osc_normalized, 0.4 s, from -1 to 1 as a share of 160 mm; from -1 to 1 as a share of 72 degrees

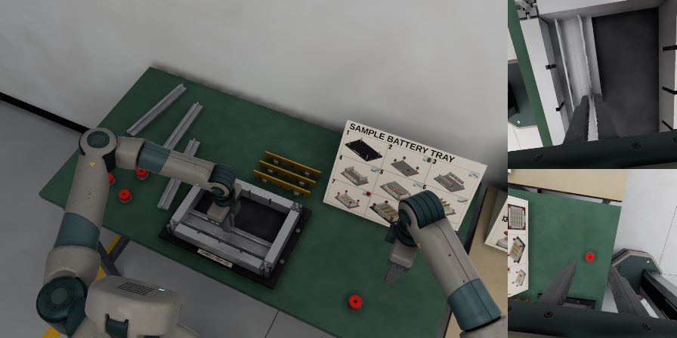R 505 -379 327, 0 0 -100, -100 0 0, 60. L 551 121 59, 0 0 -100, 100 0 0, 13. Base. Camera -84 -341 1455, 51 28 -81, 45 -89 -3

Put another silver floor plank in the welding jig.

[-0.001, -0.001, 0.000, 0.002, 0.000, 0.001, 0.06, 0.145, 0.467, 0.187, 0.000, -0.002, -0.317, 0.80, 0.000, 0.000, 0.000]
